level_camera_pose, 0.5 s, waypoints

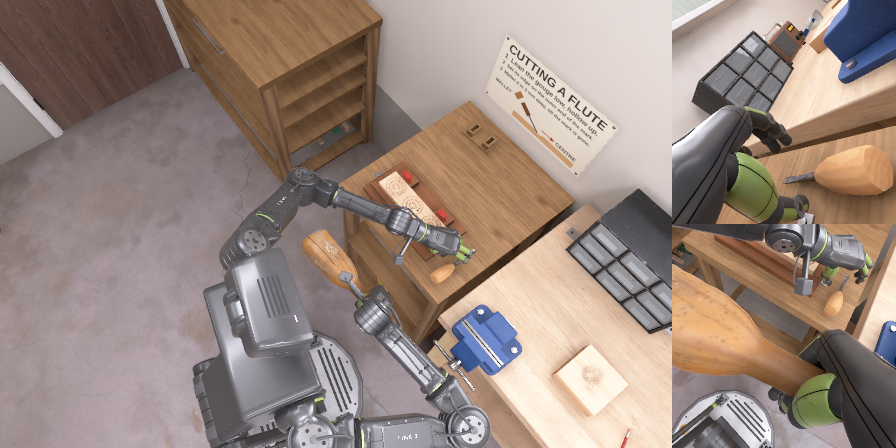R 35 1240 337, -43 90 1, 69 32 65, 0, tips 13 49 119, 21 43 122, 6 35 117, -11 44 118, -27 46 108. L 321 1369 519, 47 88 -2, -82 45 36, 56, tips 15 -11 124, 24 -82 126, 6 -82 125, -10 -40 66, -22 -39 59. Base. Camera 2278, -2 91 42, 100 2 0
R509810334457590501569532565000t500500500i500500500m500500500r500500500l500500500 L580842380547588498418545536056t500500500i500500500m500500500r500500500l500500500 B500500500

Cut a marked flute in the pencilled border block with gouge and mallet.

R509809334456590503569532565000t509529481i496469477 L577839376533595498426527562057
